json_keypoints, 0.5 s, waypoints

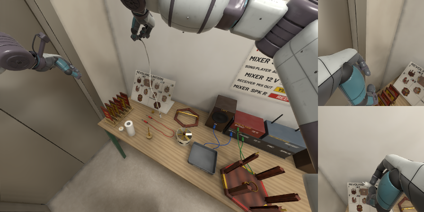R 755 105 599, 36 44 -82, 77 -64 -1, 0, tips 24 45 133, 27 69 136, 9 55 79. L 645 425 459, 36 -43 -83, -76 -65 1, 15, tips 24 -33 133, 26 -83 135, 9 -55 93. Base. Head 0 45. Camera 121 1 743, 71 0 -71, 0 -100 0
{"right": {"points": [711.3, 52.2, 697.2, 747.3, 111.4, 598.8, 762.6, 98.6, 598.7], "thumb": [24.1, 44.7, 132.7], "index": [27.4, 68.7, 135.6], "middle": [8.6, 55.4, 78.8]}, "left": {"points": [602.1, 477.3, 557.8, 632.0, 414.1, 458.7, 658.6, 436.7, 458.5], "thumb": [24.0, -33.5, 133.0], "index": [25.8, -83.0, 134.9], "middle": [8.9, -54.6, 92.6]}, "base": [0.0, 0.0, 0.000], "head": [-0.001, 0.784]}

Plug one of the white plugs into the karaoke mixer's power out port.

{"right": {"points": [678.6, -45.0, 774.0, 721.8, 22.1, 683.9, 737.1, 9.3, 683.8], "thumb": [27.5, 59.1, 125.5], "index": [30.4, 55.1, 127.4], "middle": [8.7, 54.6, 79.4]}, "left": {"points": [602.0, 476.4, 559.3, 632.0, 413.2, 460.2, 658.8, 435.9, 460.1], "thumb": [23.8, -33.6, 132.7], "index": [25.5, -83.6, 135.1], "middle": [8.9, -54.6, 92.7]}, "head": [-0.002, 0.784]}
